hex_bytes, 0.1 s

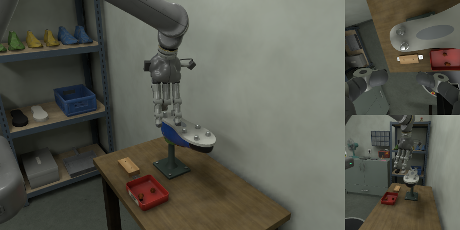R -46 354 897, -17 95 27, 28 31 -91, 45, tips 0 -35 158, 30 122 159, 0 33 160, -30 122 159. Camera 644, 0 41 91, 100 0 0

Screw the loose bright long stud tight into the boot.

7B27FC79D9218467E4B468008008008008087F0800800800800800800
